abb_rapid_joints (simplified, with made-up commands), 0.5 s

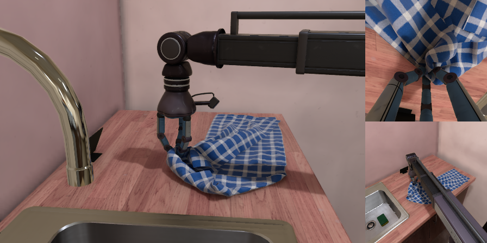R joints 63 141 141 0 -89 -90, 376 -647 45, 1 -1 -100, 89 45 0, 2, tips 0 -8 148, 8 6 149, -8 5 148. Torso joints 721. Camera 896 -37 369, -63 -71 -30, -75 66 -1
MoveAbsJ [63.3,140.9,141.0,0.1,-89.3,-90.3], v10, fine, tool0;
g_MoveTo 2.5;
Set_thumb [0.0,-8.4,148.0];
Set_index [7.9,6.3,149.3];
Set_middle [-7.7,5.2,148.4];
Set_torso [720.9];

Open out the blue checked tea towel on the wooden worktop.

MoveAbsJ [65.2,110.8,110.8,5.5,-72.3,-132.5], v300, fine, tool0;
g_MoveTo 0.0;
Set_thumb [0.0,3.2,142.1];
Set_index [-7.4,-4.3,140.0];
Set_middle [4.5,-2.6,140.8];
